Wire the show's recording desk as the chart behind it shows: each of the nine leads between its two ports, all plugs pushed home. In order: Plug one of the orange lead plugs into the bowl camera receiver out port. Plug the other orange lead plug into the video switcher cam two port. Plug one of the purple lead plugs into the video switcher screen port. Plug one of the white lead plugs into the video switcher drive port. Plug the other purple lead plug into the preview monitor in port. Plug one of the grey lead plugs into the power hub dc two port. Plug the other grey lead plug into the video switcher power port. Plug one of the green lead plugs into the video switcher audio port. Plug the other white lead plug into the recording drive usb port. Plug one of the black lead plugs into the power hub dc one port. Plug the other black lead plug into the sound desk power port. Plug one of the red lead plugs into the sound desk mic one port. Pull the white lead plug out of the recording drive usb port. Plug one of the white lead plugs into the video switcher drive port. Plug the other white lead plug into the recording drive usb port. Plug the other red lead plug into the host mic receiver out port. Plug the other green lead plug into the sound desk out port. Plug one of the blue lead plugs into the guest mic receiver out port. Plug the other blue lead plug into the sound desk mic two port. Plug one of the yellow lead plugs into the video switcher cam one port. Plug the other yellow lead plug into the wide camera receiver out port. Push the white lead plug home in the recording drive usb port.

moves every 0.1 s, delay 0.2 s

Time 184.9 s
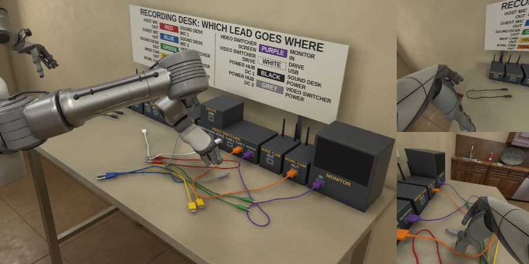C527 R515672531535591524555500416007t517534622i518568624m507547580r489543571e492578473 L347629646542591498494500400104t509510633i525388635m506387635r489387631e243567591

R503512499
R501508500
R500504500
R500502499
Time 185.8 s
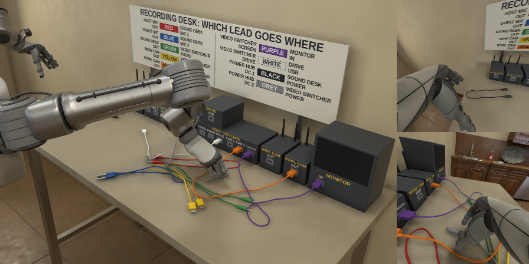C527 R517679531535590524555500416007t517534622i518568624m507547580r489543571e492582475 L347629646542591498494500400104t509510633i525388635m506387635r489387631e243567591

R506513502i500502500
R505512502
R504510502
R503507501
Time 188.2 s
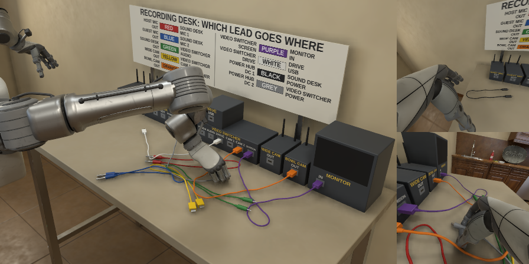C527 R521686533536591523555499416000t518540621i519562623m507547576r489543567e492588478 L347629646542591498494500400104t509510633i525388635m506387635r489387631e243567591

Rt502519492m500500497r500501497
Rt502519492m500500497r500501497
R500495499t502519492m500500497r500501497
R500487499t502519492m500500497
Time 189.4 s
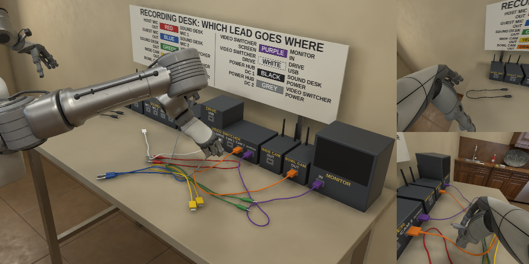C527 R511663542534591525559500420000t518540622i520562623m507549567r489547560e489574479 L347628646542591498494500400104t509510633i525388635m506387635r489387631e243567591

R464484537500494500500t502515494i501485492
R467494541500494501500t501509497i497491495
R474507545500493501500t501508497i498491496
R479517546500493500500i499491496
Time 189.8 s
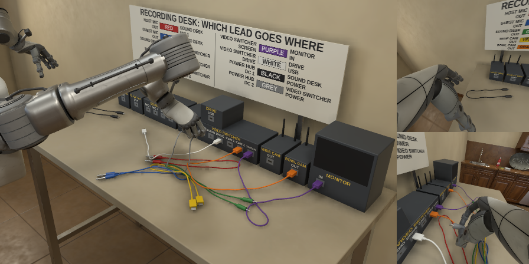C527 R496657558532591528566499425000t518540622i521562623m507549567r489547560e484571493 L346629646542591498494500400104t509510633i525388635m506387635r489387631e243567591

R486525545500494500500t502511496i502489495
R492528542501495500500t502513495i502487493
R501528535t502515493i503485491
R511527527501498500500t503517492i503483490
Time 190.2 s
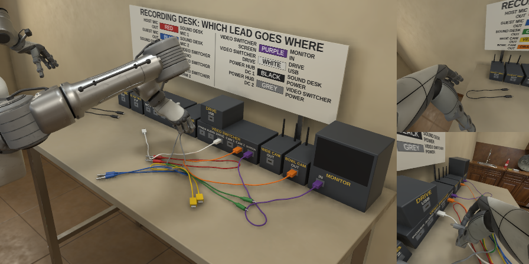C527 R489666577529591529572499431000t518540622i520562624m507549567r489547560e477580510 L347629646542591498494500400104t509510633i525388635m506387635r489387631e243567591

R515522519t503519492i504481489
R515517513t502519492
R512510509t503519492
R509505506t503519491
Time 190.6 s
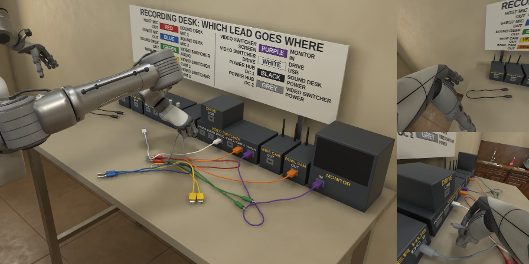C527 R493676587528591530573499432000t518540622i519561623m507549567r489547560e474589517 L347629646542591498494500400104t509510633i525388635m506387635r489387631e243567591

R506502504t503519492i504482490
R504502502t502513495i503487493
Rt501508497i501492496
hold
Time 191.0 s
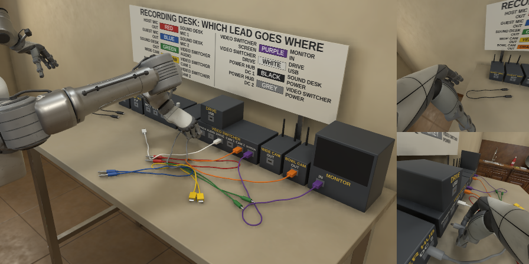C527 R496677590528591530573500432000t518540621i519562623m507549567r489547560e473591518 L347629646542591498494500400104t509510633i525388635m506387635r489387631e243567591

hold
R503499501500502501500
R505499504499503501500
R506499505499502501500
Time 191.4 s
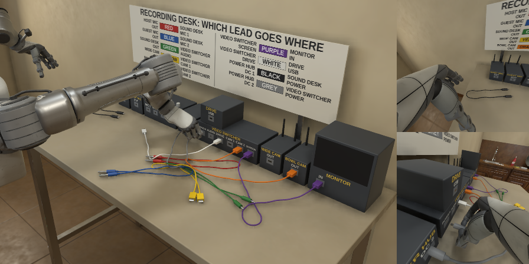C527 R497678590528591530573500431000t518539622i519562623m507549567r489547560e473591518 L347629646542591498494500400104t509510633i525388635m506387635r489387631e243567591

R506499505500501501500
R505499503
R504499502
Rt501511496i502489495
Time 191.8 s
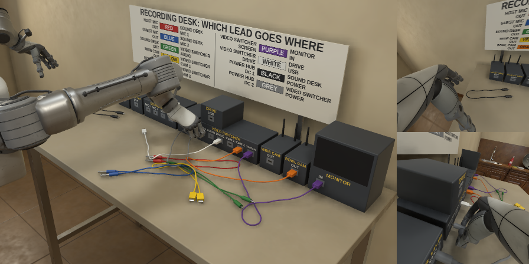C527 R499678592528592528571500430000t518539621i519562623m507549567r489547560e471593520 L347629646542591498494500400104t509510633i525388635m506387635r489387631e243567591

Rt502513496i503487494
Rt502515495i503486493
Rt502516493i503484491
Rt502518492i502481489
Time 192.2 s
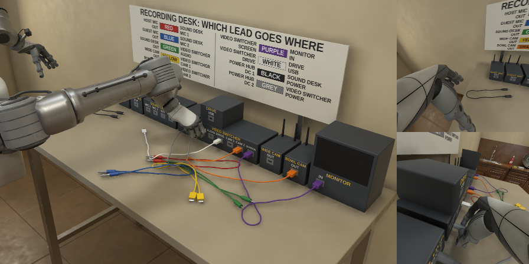C527 R499678592528592528571500430000t518541622i520562624m507549567r489547560e471593520 L347629646542591498494500400104t509510633i525388635m506387635r489387631e243567591

R502499501t502518492
R504499504t502518492i502480489
R506499506t503518492
R506499506
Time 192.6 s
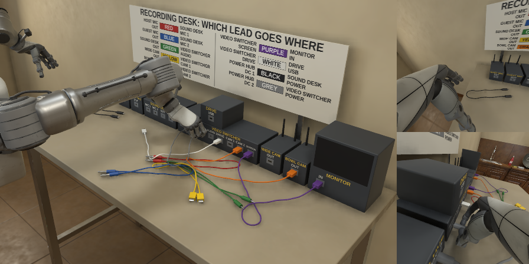C527 R500678593528592528571500430000t518541621i521562623m507549567r489547560e471594520 L347628646542591498494500400104t509510633i525388635m506387635r489387631e243567591

R505499504
hold
hold
R503500501t503519491i504481489
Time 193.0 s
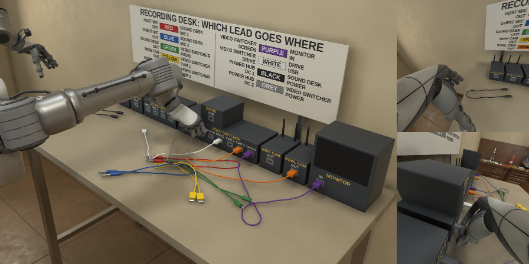C527 R501678594528592528571500430000t518540622i519562623m507549567r489547560e470594521 L346628646542591498494500400104t509510633i525388635m506387635r489387631e243567591

R502500501t503519491
Rt503519491
Rt503519492
R502499501t503519492
Rt503519492
Rt501512495i502488494
Rt500502499i500498499
Rt500499500i500501500
R502500500
Rt500499500
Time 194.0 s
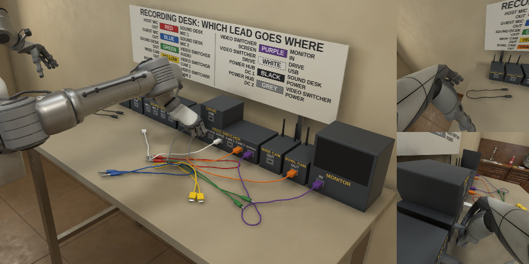C527 R501677594528592529571500430000t518540621i519563623m507549567r489547560e470594521 L346629646542591498494500400104t509510633i525388635m506387635r489387631e243567591

Rt500499500i500501500
Rt500497500i500503500
hold
Rt500498500
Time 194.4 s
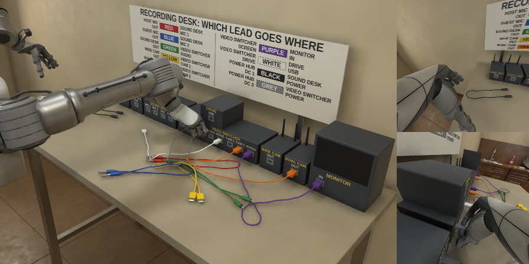C527 R501678594528592529571500430003t518538622i519565623m507549567r489547560e470594521 L347629646542591498494500400104t509510633i525388635m506387635r489387631e243567591

Rt500499500m500499505r500498504
Rt500499500m500499506r500497507
R499498498m500500506r500498508
Rm500500507r500499506
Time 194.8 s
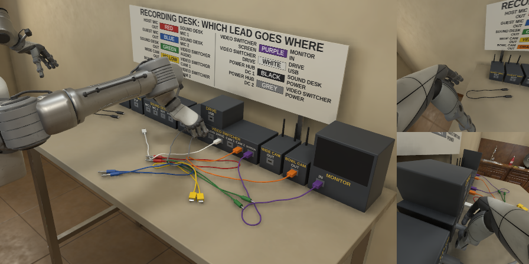C527 R501678594528592529571500430005t517535622i519567623m507548571r489545564e470594521 L347629646542591498494500400104t509510633i525388635m506387635r489387631e243567591

R499499498t500499501r500499504
R499496497m500499504r500499503
R498489496m500500502
R494480491500501500500m500500502
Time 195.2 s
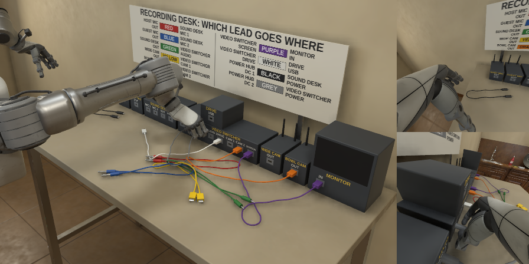C527 R501677594528592529571500430006t517534622i519567623m507548578r489543570e471594521 L347629646542591498494500400104t509510633i525388635m506387635r489387631e243567591

R488474483500502500500m500500502
R488474473500506500500
R496478462500515500500
R505484454500524500500
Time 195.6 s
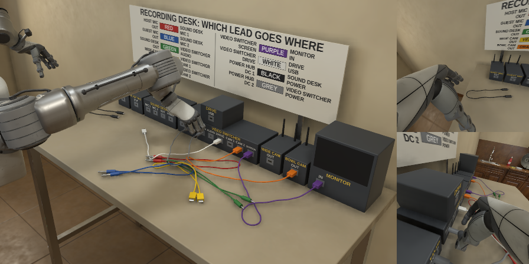C527 R497668588529591528569500427006t517534623i519567623m507547580r489543571e474586516 L347629646542591498494500400104t509510633i525388635m506387635r489387631e243567591

R511488450499529500500
R514490449499530501500
R514491449499531501500e510496483
R514491450500531500500e508492484
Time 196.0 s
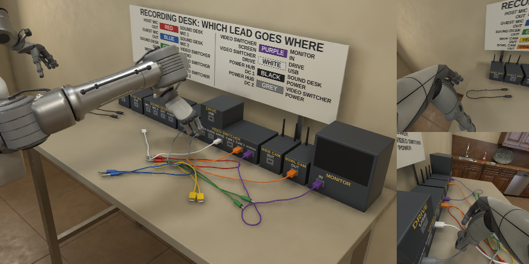C527 R501663568538591516538500408006t517534623i519567623m507547580r489543571e479583508 L347629646542591498494500400104t509510633i525388635m506387635r489387631e243567591

R515493450500531499500e506489486
R517496450499531500500e509496482
R519498450499531501500e511501479
R520501450499531501500e510501479
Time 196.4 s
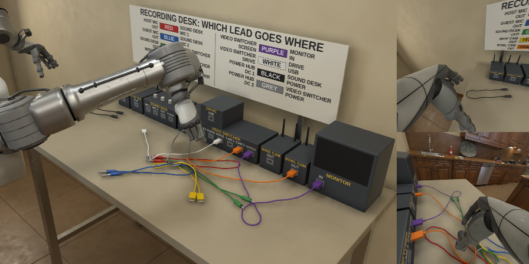C527 R507660548542591499496501400006t517534623i519567623m507547580r489543571e483578499 L346629646542591498494500400104t509510633i525388635m506387635r489387631e243567591

R520504451500531500500e511505478
R521506452500531500500e512511475
R522509451499530500500
R523511451499530500500
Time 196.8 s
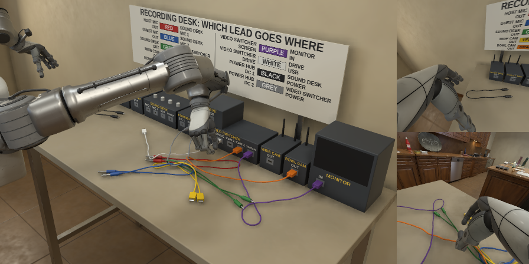C527 R515661527537591481453501412006t517534623i519567623m507547580r489543571e488580489 L347629646542591498494500400104t509510633i525388635m506387635r489387631e243567591

R523513452500530500500
R521516456500527500500
R517521464500520499500
R512524474500513499500
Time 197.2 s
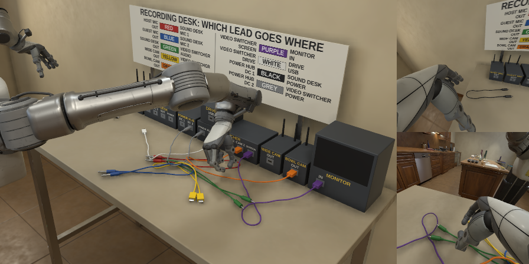C527 R524667508525591467421500439006t517534623i519567623m507547580r489543571e493587477 L347628646542591498494500400104t509510633i525388635m506387635r489387631e243567591

R507522485500507500500
R503518492500503500500
R501513496
R500509497
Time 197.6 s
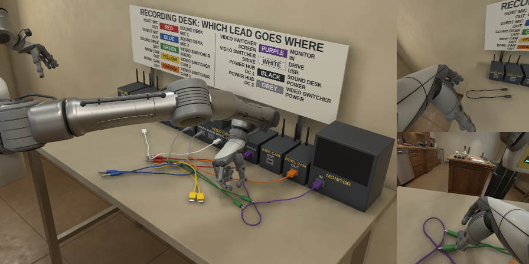C527 R528676500521591464414500450006t517534623i519567623m507547580r489543571e494595474 L347629646542591498494500400104t509510633i525388635m506387635r489387631e243567591

R500505497
R500503498
hold
hold
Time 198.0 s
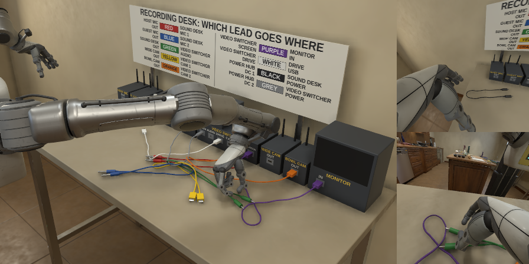C527 R528679499521591464414500450006t517534623i519567623m507547580r489543571e494597474 L347629646542591498494500400104t509510633i525388635m506387635r489387631e243567591

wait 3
R499499499
hold
hold
R494505503t500499500i499501501
R491511506499499500500t500497500i499503501
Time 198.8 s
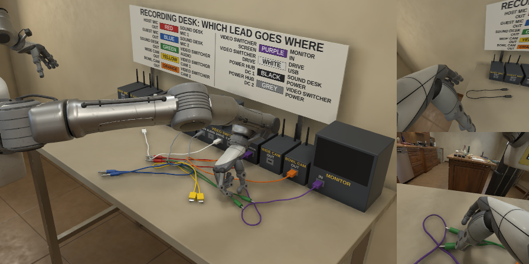C527 R528679499521591464414500450006t517534623i519567623m507547580r489543571e494597474 L347629646542591498494500400104t509510633i525388635m506387635r489387631e243567591

R493515503i499503500
R499514498
R504509491
R506503486
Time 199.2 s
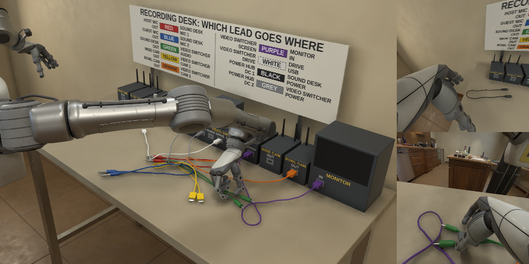C527 R526685501522590463414500449010t517532622i518570624m507547580r489543571e494600476 L347629646542591498494500400104t509510633i525388635m506387635r489387631e243567591

R507500486
R506501489
R503503494
R501504497
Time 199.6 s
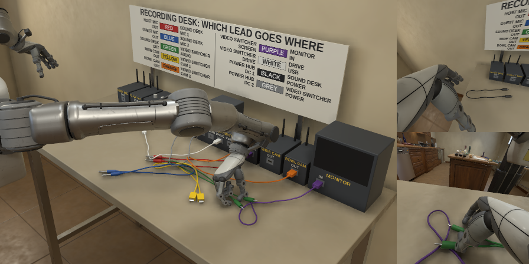C527 R529686496522591463414500449011t517532622i518570624m507547580r489543571e494600473 L347628645542591498494500400104t509510633i525388635m506387635r489387631e243567591

hold
hold
hold
Rt500502500i500498500
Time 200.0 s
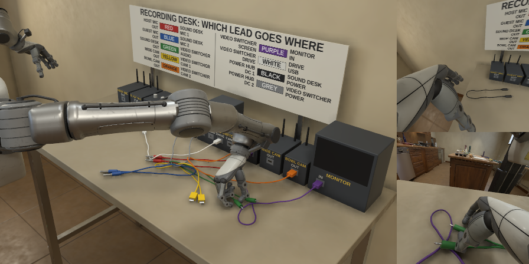C527 R529686496522590464414500449010t517532622i518570623m507547580r489543571e494601473 L346629646542591498494500400104t509510633i525388635m506387635r489387631e243567591

Rt501505500i501496500
hold
Rt501504500i501496500
Rt501504501i500496501
Ri500496501
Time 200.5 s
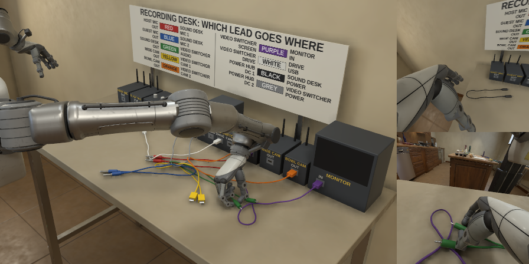C527 R529686496522590464414500449004t517536622i519566623m507547580r489543571e494601473 L347629646542591498494500400104t509510633i525388635m506387635r489387631e243567591

Rt500501500i499499500
Rt501506498i501494497m500500499r500500499
Rt501514494i502487493m500500496r500500497
Rt502521491i504481489
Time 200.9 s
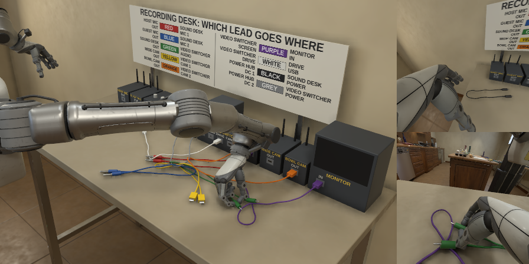C527 R529686496522590463414500449001t518538622i519564623m507547580r489543571e494601473 L347629646542591498494500400104t509510633i525388635m506387635r489387631e243567591

Rt502520492i504481490m500500497r500500497
Rt502519492m500500497r500500497
Rt502519492m500500497r500500497
Rt502520492m500500497r500500497
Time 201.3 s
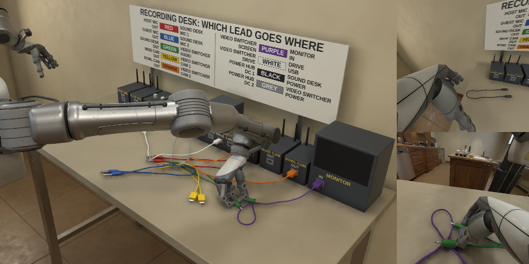C527 R529686496522590463414500449000t518540621i519562623m507547576r489543567e494601473 L347629646542591498494500400104t509510633i525388635m506387635r489387631e243567591

Rt502520492m500500497r500501497
R499499498t502520492m500500497r500501497
R499492498t502520492m500500497
R499482499t502519492m500500497r500501498
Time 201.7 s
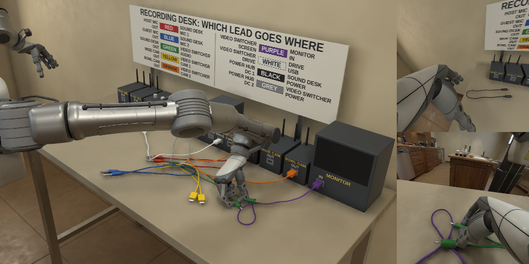C527 R529686496522590463414500449000t518540621i519562623m507547572r489544563e494601473 L347629646542591498494500400104t509510633i525388635m506387635r489387631e243567591

R499470500t501514495i503486493m500500497r500501498
R496464503500497500500t501508497i502491496m500501498
R491463513501489500500t501509497r500501499
R484467524501481500500t501511496i501489495r499502499e495470510
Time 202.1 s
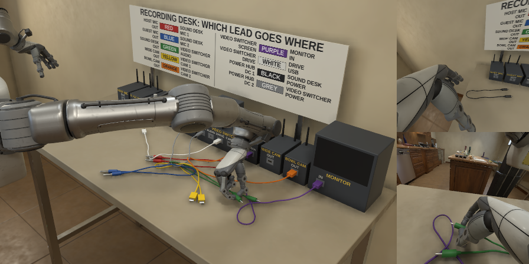C527 R529676496523591464415500447000t518540622i520562623m507548568r489545561e494594471 L347628646542591498494500400104t509510633i525388635m506387635r489387631e243567591

R479474533501476500500t501514495i502487493
R476479537501472500500t502516494i503485492
R475482538501470499500t502518492i503483490
R475482538501470499500t502520491i502481489
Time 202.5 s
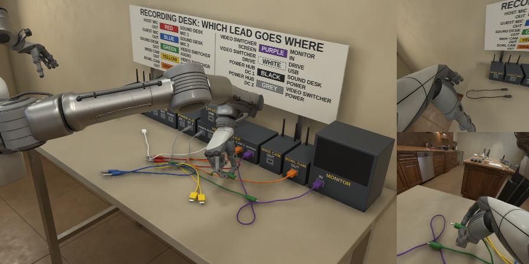C527 R521665509533591475437502422000t518540622i521562623m507548568r488547560e492582475 L347629646542591498494500400104t509510633i525388635m506387635r489387631e243567591

R475482538501470500500t502519491
R477484538501470500500t502519491i501481489
R478489538501471500500t502520491
R479493539501471500500t502520491e488486523
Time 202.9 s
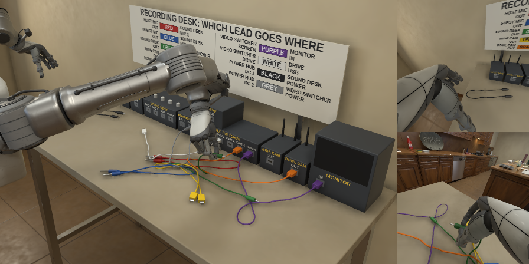C527 R512658526541591493476504403000t518540622i519562623m507548568r488547560e488573482 L347629646542591498494500400104t509510633i525388635m506387635r489387631e243567591

R481498539501470500500t502519491
R483502539502470500500t502519491
R484508539502470501500t502519491
R486512540502470501500t502519491
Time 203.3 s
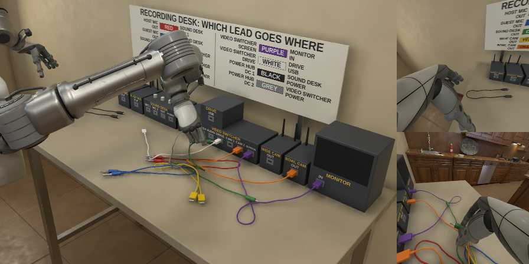C527 R504657544540591512519505402000t518540622i519562623m507548568r488547560e484569491 L347629646542591498494500400104t509510633i525388635m506387635r489387631e243567591

R487516540502470501500t502519491
R489518540502470501500t502519491
R492521540502472501500t502519491
R498523538502477500500t502519491
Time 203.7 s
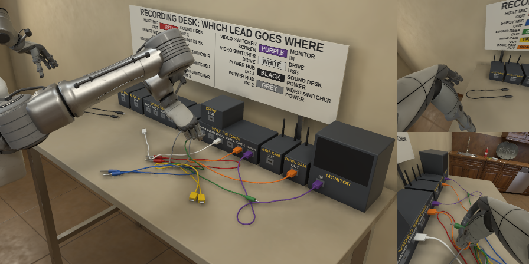C527 R498663562529591529558507419000t518540622i519562623m507548568r488547560e481571499 L347629646542591498494500400104t509510633i525388635m506387635r489387631e243567591

R508525531502486500500t502519491
R515524523502494500500t502519491
R516520516t502519491
R513513511t502519491
